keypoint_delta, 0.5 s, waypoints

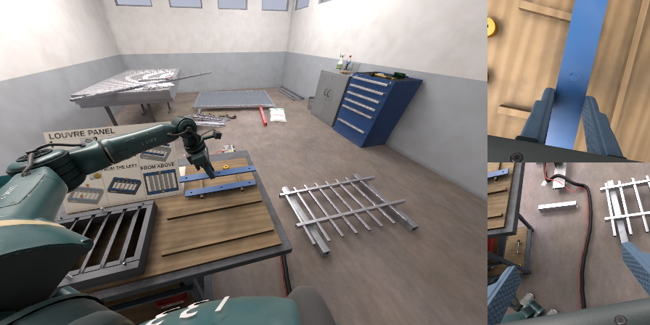R 473 250 89, -28 70 65, 93 5 36, 110. L -126 418 481, 28 96 7, 24 0 -97, 31. Base. Camera 539, 0 61 79, 100 0 0

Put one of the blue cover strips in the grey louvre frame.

R500500500 L500500501493501529508501470 B500500516
